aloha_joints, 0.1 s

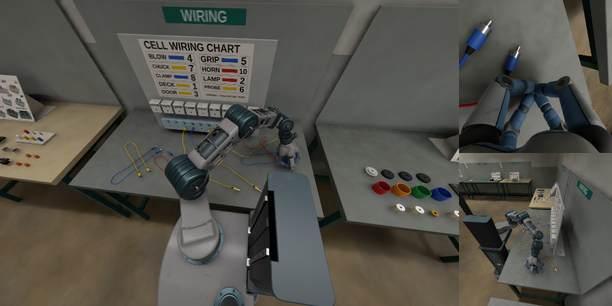R joints 68 64 60 63 38 46 98, -328 -427 24, -35 25 -90, -12 94 30, 6, tips 0 -16 155, 9 0 152, 0 9 153, -14 0 155. Torso joints 591. Base. Head -83 52. Camera -51 88 737, 7 -62 -78, -99 -12 0
[1.185, 1.108, 1.054, 1.107, 0.666, 0.809, 1.712, 0.04, 0.000, -0.016, 0.155, 0.009, 0.000, 0.152, 0.000, 0.009, 0.153, -0.014, 0.000, 0.155, 0.591, 0.000, 0.000, 0.000, -1.450, 0.902]

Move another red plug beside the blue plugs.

[1.185, 1.108, 1.056, 1.106, 0.665, 0.807, 1.713, 0.00, 0.000, 0.001, 0.144, -0.013, 0.000, 0.137, 0.000, -0.013, 0.137, 0.013, 0.000, 0.136, 0.591, 0.000, 0.000, 0.000, -1.450, 0.901]
